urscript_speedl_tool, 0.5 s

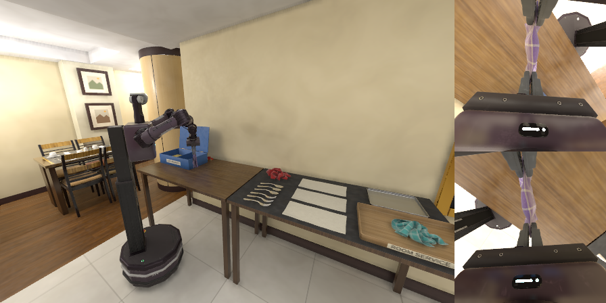R -298 399 1435, -2 99 12, 98 0 18, 5. L -317 400 1537, 3 99 -12, -98 0 -18, 4. Base. Camera 656, -1 26 96, 100 3 0

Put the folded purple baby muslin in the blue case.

speedl(in_tool([0.027, 0.028, -0.055, 0.07, 0.00, -0.48]), a=5) # right
rq_move(241) # right
speedl(in_tool([-0.011, 0.021, -0.060, 0.05, 0.00, -0.47]), a=5) # left
rq_move(255) # left
set_base([0.000, 0.000, 0.000])
